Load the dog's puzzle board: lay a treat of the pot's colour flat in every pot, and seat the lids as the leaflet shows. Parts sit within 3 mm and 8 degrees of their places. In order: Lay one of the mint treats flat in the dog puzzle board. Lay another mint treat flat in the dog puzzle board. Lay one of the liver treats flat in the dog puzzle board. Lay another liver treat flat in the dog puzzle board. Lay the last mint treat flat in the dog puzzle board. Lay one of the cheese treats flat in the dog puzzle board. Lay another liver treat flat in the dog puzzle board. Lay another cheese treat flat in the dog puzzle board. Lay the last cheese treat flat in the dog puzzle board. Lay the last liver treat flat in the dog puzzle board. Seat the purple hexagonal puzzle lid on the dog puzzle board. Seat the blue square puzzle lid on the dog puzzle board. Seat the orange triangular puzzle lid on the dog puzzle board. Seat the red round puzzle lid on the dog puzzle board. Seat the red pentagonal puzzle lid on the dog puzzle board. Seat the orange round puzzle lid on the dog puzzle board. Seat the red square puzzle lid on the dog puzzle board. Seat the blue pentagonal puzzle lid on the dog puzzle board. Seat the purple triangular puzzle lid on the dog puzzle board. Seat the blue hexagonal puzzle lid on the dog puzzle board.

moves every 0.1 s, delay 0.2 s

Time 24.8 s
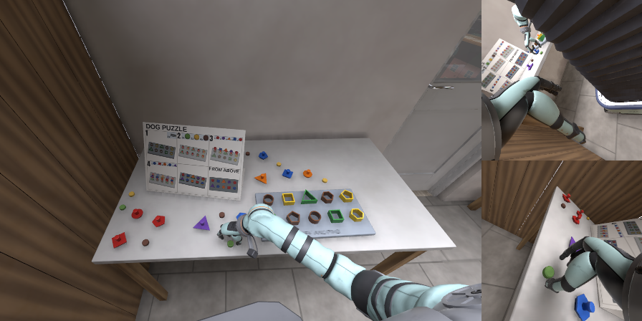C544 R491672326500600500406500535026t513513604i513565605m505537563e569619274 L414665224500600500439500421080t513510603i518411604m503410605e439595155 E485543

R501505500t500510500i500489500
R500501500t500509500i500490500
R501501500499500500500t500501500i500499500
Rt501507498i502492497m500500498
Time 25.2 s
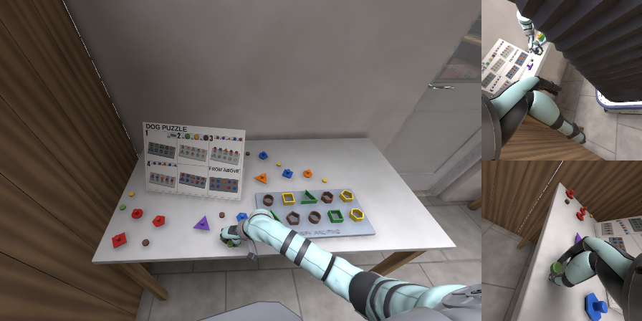C544 R491675326500600500406500535010t513523605i512555606m505537563e568620274 L414665224500600500439500421080t513510603i518411604m503410605e439595155 E485543

Rt502516494i503483493m500500497
R501501500500500500500t502521492i504478491
Rm500500497
Rt502522492i503479491m500500497
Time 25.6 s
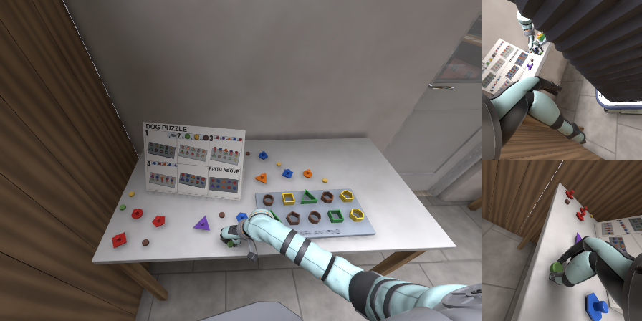C544 R491675326500600500406500535009t513524604i514553605m505537560e568620274 L414665224500600500439500421080t513510603i518411604m503410605e439595155 E485543

R500498500i502478491
R500487500m500500497
R503475501
R516472504
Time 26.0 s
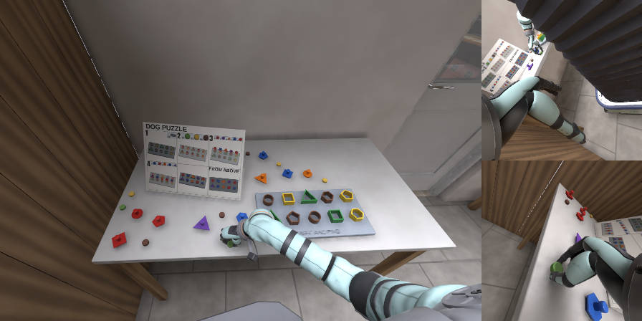C544 R491673326500600500406500535009t512524604i513553605m505537557e569619274 L414665224500600500439500421080t513510603i518411604m503410605e439595155 E485543

R530474508t504522492m500500498
R541480511e531490501
R547486512e534488498
R550489512m500501498e535485498
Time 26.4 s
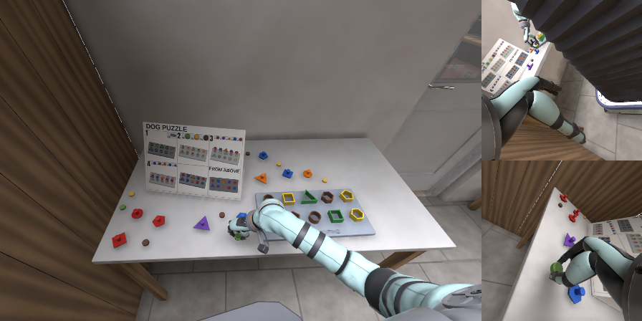C544 R502662328500600500406500535009t513524604i513553605m505537555e580616275 L414665224500600500439500421080t513510603i518411604m503410605e439595155 E485543

R550490513
R549492513
R549493512
R549494512
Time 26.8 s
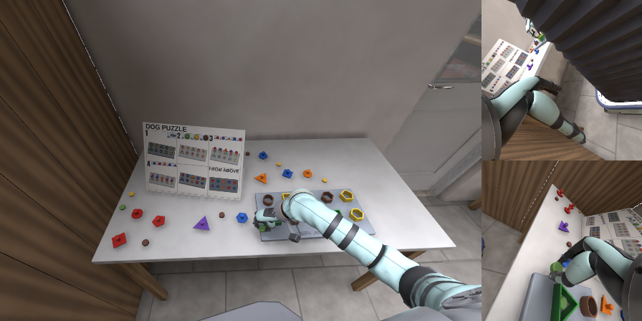C544 R524658334499600500406499535009t513524604i513553605m505538553e594609274 L414665224500600500439500421080t513510603i518411604m503410605e439595155 E485543

R549494513e522484495
R550494513e519485495
R550495513e517485496
R549496512
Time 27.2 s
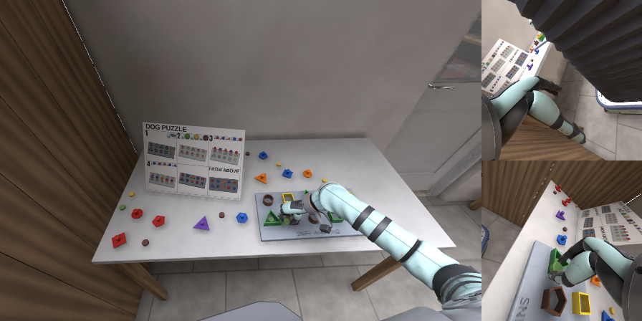C544 R546656339499600500406499535009t514524604i513553605m505538553e605601271 L414665224500600500439500421080t513510603i518411604m503410605e439595155 E485543

R549496512
R549497512
R549499513
R549501513
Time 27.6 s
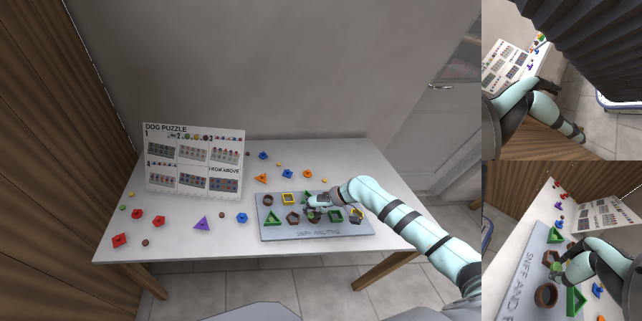C544 R568655344499600500406499535009t514524604i513553605m505538553e610595271 L414665224500600500439500421080t513510603i518411604m503410605e439595155 E485543

R547504512
R538511510
R526516507t501522492
R513514503
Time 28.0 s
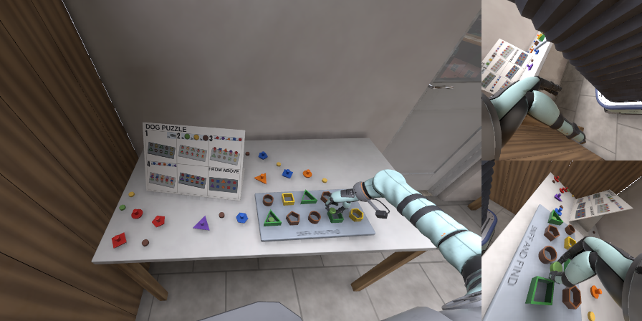C544 R588658349498600500406499535009t514524604i513553605m505538553e610594274 L414665224500600500439500421080t513510603i518411604m503410605e439595155 E485543

R503510501
R499507501
R499505500
hold
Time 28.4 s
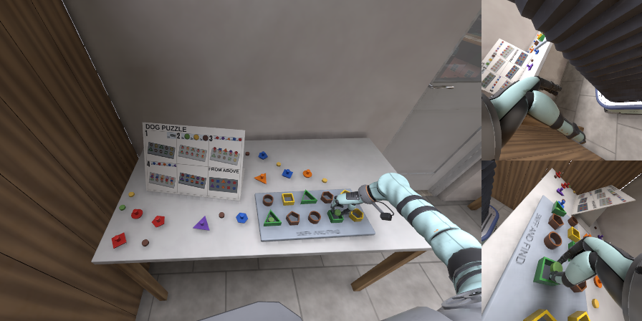C544 R592663349499600500406499535009t513524604i513553605m505538553e607595277 L414665224500600500439500421080t513510603i518411604m503410605e439595155 E485543

R499500500
hold
hold
hold
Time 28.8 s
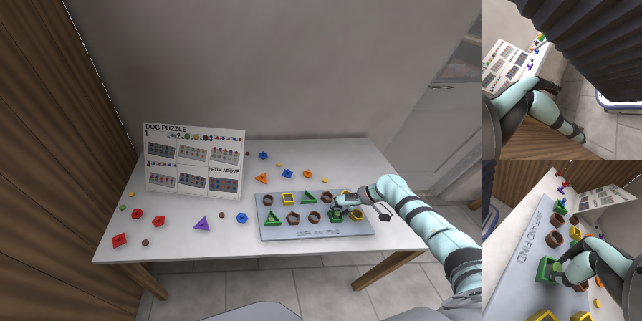C544 R592664349499600500406500535009t513524604i513553605m505538553e607596277 L414665224500600500439500421080t513510603i518411604m503410605e439595155 E485543

hold
hold
R499498499
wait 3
R498500501t501511497i502489497
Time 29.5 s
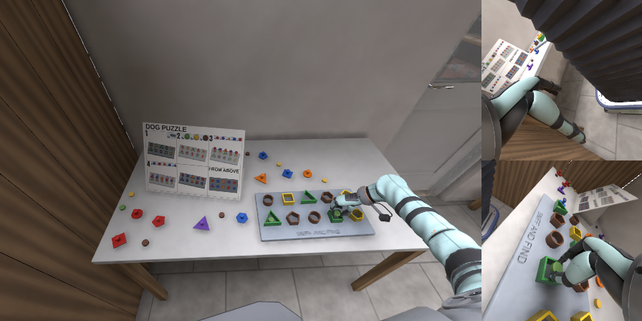C544 R592664349499600500406500535009t513524604i513553605m505538553e607596277 L414665224500600500439500421080t513510603i518411604m503410605e439595155 E485543

Rt501500500i500499500
Rt500499500i500501500
R499499500t500499500i500502500
Rt500499500i500503500
Rt500498500i500504500
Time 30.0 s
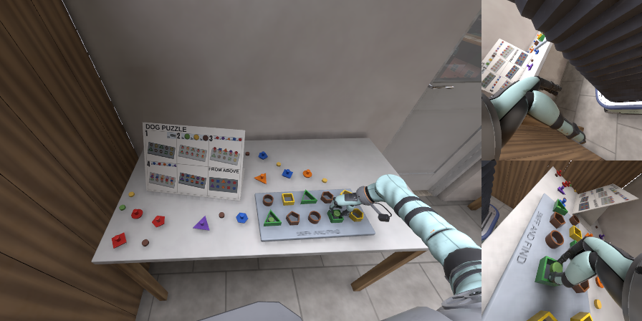C544 R591664349499600500406500535012t513521605i513554605m505538553e607596277 L414665224500600500439500421080t513510603i518411604m503410605e439595155 E485543

R499498500t500493500i500510500m500499503
R499495500t499492500i499511500m500500505
R499486500t499496500i499507500m500500505
R499479499501500499500i500501500m500500505
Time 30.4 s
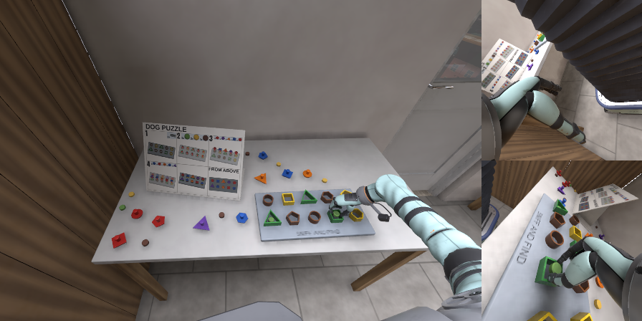C544 R591664349499600500406500535019t513518605i513560605m505537554e607596277 L414665224500600500439500421080t513510603i518411604m503410605e439595155 E485543

R499484499m500499504
Rm500499504
R500498501
hold
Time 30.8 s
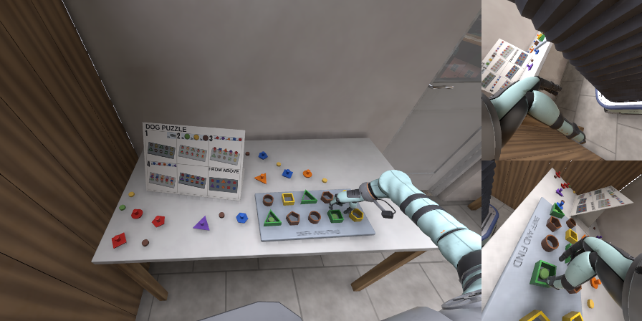C544 R591658349501600501406500535023t512515605i513564605m505537560e610593275 L414665224500600500439500421080t513510603i518411604m503410605e439595155 E485543

R501500500
R510508496
R518517493
R513519495
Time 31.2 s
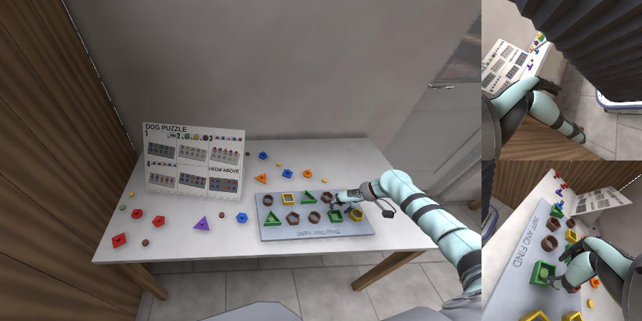C544 R592659349500600500406500535022t512515605i513564605m505536562e610594275 L414665224500600500439500421080t513510603i518411604m503410605e439595155 E485543

R505516498
R500509500
R499504500
R501501500
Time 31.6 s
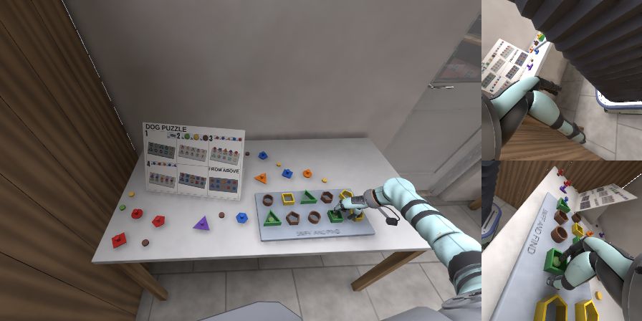C544 R597667347500600500406500535022t512515605i513564605m505536562e607596276 L413665224500600500439500421080t513510603i518411604m503410605e439595155 E485543

R502500499
hold
R501497500
R501483501
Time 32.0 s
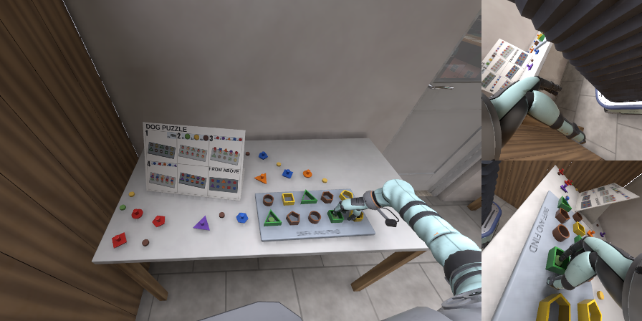C544 R598667347500600501406500535023t512515605i513564605m505536562e607596276 L414665224500600500439500421080t513510603i518411604m503410605e439595155 E485543

R500469501
R498476499
hold
hold
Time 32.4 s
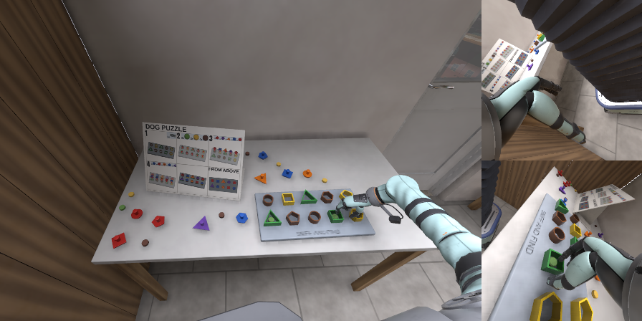C544 R598659347501600501406500535022t512515605i513563605m505536562e611593273 L413665224500600500439500421080t513510603i518411604m503410605e439595155 E485543

hold
hold
hold
R489490501500499500500t500495500i500505500
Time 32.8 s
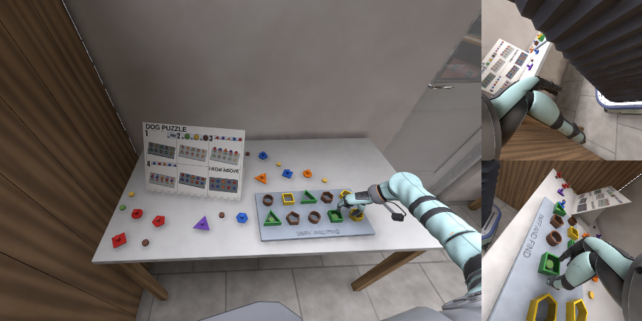C544 R597658347500600500406500535022t512515605i513563605m505536562e611593273 L414665224500600500439500421080t513510603i518411604m503410605e439595155 E485543

R477482501500498500500
R463482501500498500500
R452486502499498500500i500502500
R447491502499498501500
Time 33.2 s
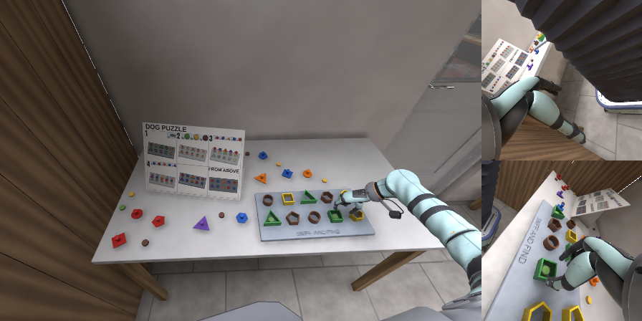C544 R591654347501600501406500533028t512511605i513567605m505536562e612591273 L413665224500600500439500421080t513510603i518411604m503410605e439595155 E485543

R446494502500498501500
R446496502
R446497502500499501500
R446499501
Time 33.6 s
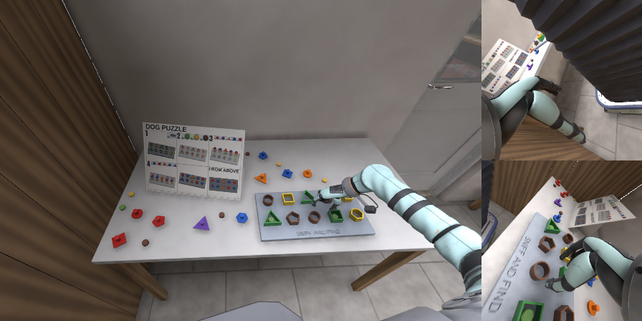C544 R568651348501600500405500531030t512510605i513569605m505536562e609594276 L414665224500600500439500421080t513510603i518411604m503410605e439595155 E485543

R446500501500499500500
R447501501e476514514
R447501501e473515514
R447502501
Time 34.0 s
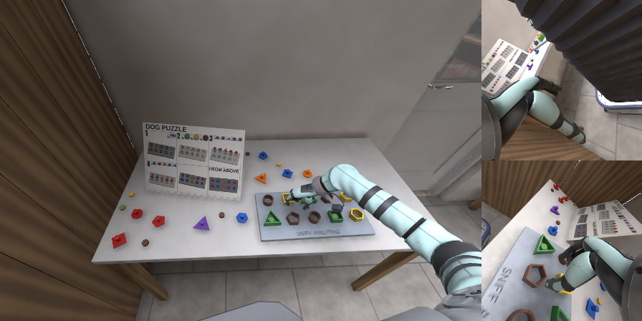C544 R545651349501600500404501529030t512510605i513569605m505536562e600599283 L414665224500600500439500421080t513510603i518411604m503410605e439595155 E485543

R447503501
R447504501
R447505501
R448507502
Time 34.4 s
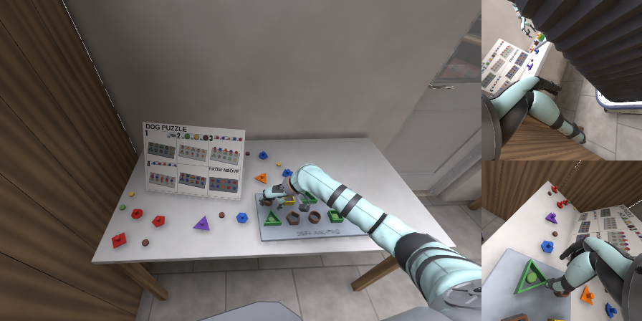C544 R521653350501600500404501529030t512510605i513569605m505536562e587604290 L414665224500600500439500421080t513510603i518411604m503410605e439595155 E485543

R448508502
R448510503
R451513504
R460516506501499501500
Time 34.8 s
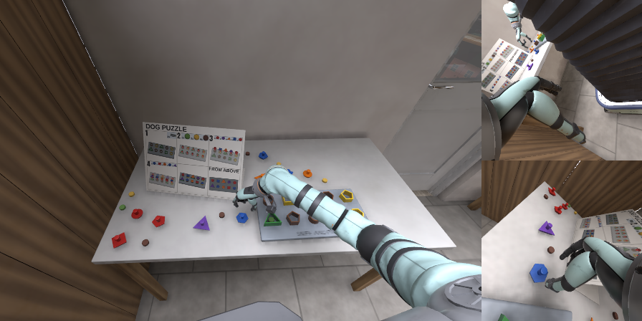C544 R498657351501600499404501529030t512510605i513569605m505536562e569607296 L414665224500600500439500421080t513510603i518411604m503410605e439595155 E485543

R471517508
R484513506
R494508504
R499503503
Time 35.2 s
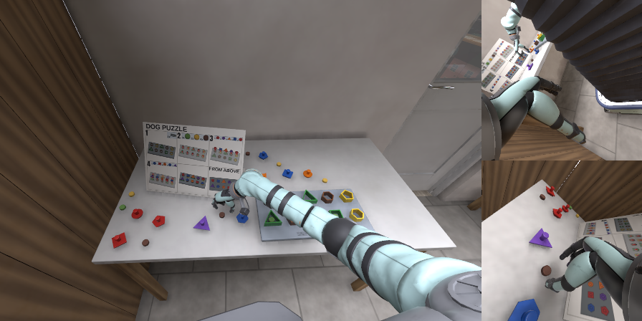C544 R482664354500600500404500528030t512510605i513569605m505536562e554606299 L414665224500600500439500421080t513510603i518411604m503410605e440595155 E485543

R501500501
hold
hold
hold
